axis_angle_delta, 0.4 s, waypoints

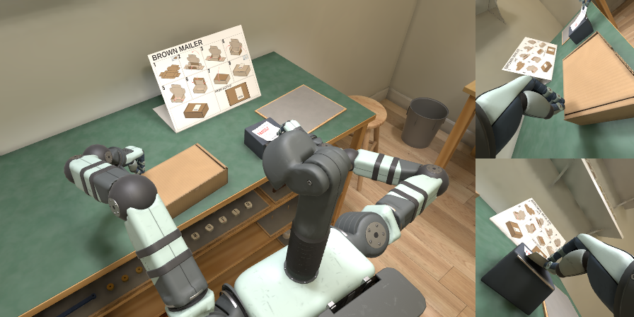R 546 -344 908, 74 2 -68, 68 2 74, 0, tips 13 32 105, 15 40 105, 5 37 54, -8 34 49. L 611 129 934, 9 -14 -99, -56 81 -17, 0, tips 12 -34 104, 18 -42 105, 4 -41 105, -10 -42 102. Base. Camera -204 327 1753, 60 -40 -70, -55 -84 1

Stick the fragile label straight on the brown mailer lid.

right position: 0.0 0.2 5.0; gripper: 0.0; thumb: 0.1 0.9 -0.3; index: 0.1 -0.5 -0.2; middle: 0.0 0.0 0.0; ring: 0.0 0.1 -0.1
left position: 0.0 0.0 0.0; rotation: 0.27 -0.96 0.10 0.1; gripper: 0.1; thumb: 0.0 -0.4 -0.1; index: 0.0 0.2 0.0; middle: 0.0 0.0 -0.1; ring: 0.0 0.0 0.0
base: 0.0 0.0 0.0
